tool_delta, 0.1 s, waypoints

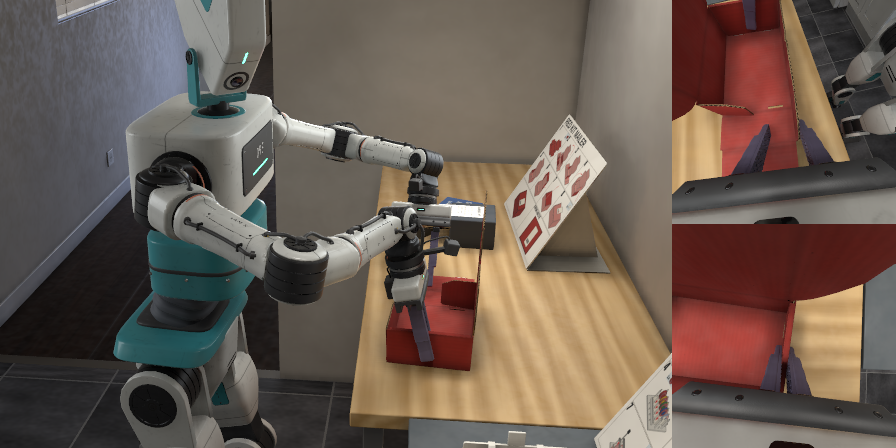R 173 800 1321, 24 97 -5, -19 0 -98, 9. L 178 796 1609, -9 87 -49, -98 0 18, 50. Base. Camera 830, 0 38 92, 100 -1 0

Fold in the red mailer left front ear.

R499501506499499501491 L512467507500500500500 B500500501
